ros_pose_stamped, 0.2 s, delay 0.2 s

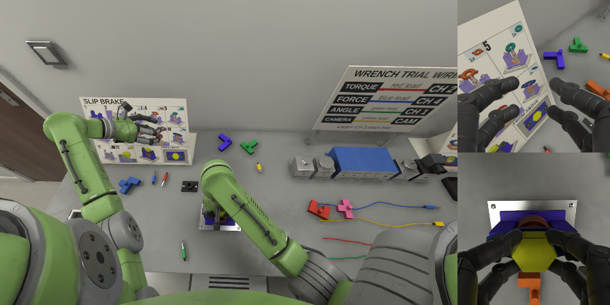R 290 41 104, 0 2 -100, -2 100 2, 22, tips 19 -18 145, 18 20 146, -18 21 146, -18 -20 146. L 535 283 237, 55 -55 -64, -71 -71 0, 33, tips 19 24 146, 18 -24 147, -18 -24 147, -18 24 147. Base. Head 2 57. Camera 101 4 763, 55 2 -84, 4 -100 0
right_pose: {position: {x: 0.2900, y: 0.0411, z: 0.1035}, orientation: {x: -0.009, y: 1.000, z: 0.011, w: 0.000}}
right_gripper: {position: 0.0224}
right_thumb: {thumb_x: 0.0193, thumb_y: -0.0183, thumb_z: 0.1453}
right_index: {index_x: 0.0184, index_y: 0.0201, index_z: 0.1457}
right_middle: {middle_x: -0.0184, middle_y: 0.0207, middle_z: 0.1456}
right_ring: {ring_x: -0.0184, ring_y: -0.0202, ring_z: 0.1455}
left_pose: {position: {x: 0.5348, y: 0.2832, z: 0.2374}, orientation: {x: 0.836, y: -0.345, z: 0.394, w: 0.164}}
left_gripper: {position: 0.0326}
left_thumb: {thumb_x: 0.0185, thumb_y: 0.0243, thumb_z: 0.1464}
left_index: {index_x: 0.0184, index_y: -0.0243, index_z: 0.1467}
left_middle: {middle_x: -0.0184, middle_y: -0.0244, middle_z: 0.1467}
left_ring: {ring_x: -0.0184, ring_y: 0.0243, ring_z: 0.1465}
base: {forward: 0.0000, left: 0.0000, turn_left: 0.000}
head: {pan: 0.035, tilt: 0.991}

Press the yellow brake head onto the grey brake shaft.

right_pose: {position: {x: 0.2902, y: 0.0408, z: 0.1126}, orientation: {x: -0.009, y: 1.000, z: 0.009, w: -0.001}}
right_gripper: {position: 0.0077}
right_thumb: {thumb_x: 0.0184, thumb_y: 0.0093, thumb_z: 0.1308}
right_index: {index_x: 0.0184, index_y: -0.0201, index_z: 0.1228}
right_middle: {middle_x: -0.0184, middle_y: -0.0192, middle_z: 0.1236}
right_ring: {ring_x: -0.0164, ring_y: 0.0187, ring_z: 0.1238}
left_pose: {position: {x: 0.5358, y: 0.2835, z: 0.2372}, orientation: {x: 0.836, y: -0.345, z: 0.393, w: 0.164}}
left_gripper: {position: 0.0329}
left_thumb: {thumb_x: 0.0184, thumb_y: 0.0252, thumb_z: 0.1464}
left_index: {index_x: 0.0184, index_y: -0.0242, index_z: 0.1467}
left_middle: {middle_x: -0.0184, middle_y: -0.0245, middle_z: 0.1466}
left_ring: {ring_x: -0.0184, ring_y: 0.0237, ring_z: 0.1463}
base: {forward: 0.0001, left: -0.0001, turn_left: 0.000}
